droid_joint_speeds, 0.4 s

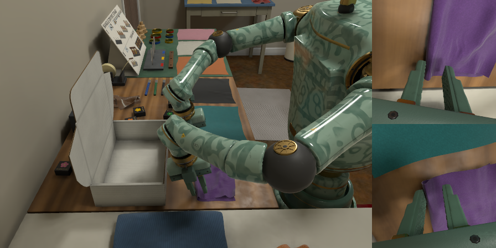R joints 88 4 -97 66 129 -104 5, 485 3 28, -28 0 -96, -96 1 28, 24. L joints 87 38 -93 86 126 -107 -8, 485 218 28, -29 1 -96, -96 1 29, 24. Torso joints 264. Base. Camera 527 785 648, -1 -82 -57, -100 1 0

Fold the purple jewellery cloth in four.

[0.08, 0.06, 0.00, 0.19, -0.23, 0.12, 0.09, 0.75, 0.03, 0.07, 0.06, 0.16, -0.23, 0.12, 0.04, 0.75, 0.000, 0.000, 0.000, 0.000]
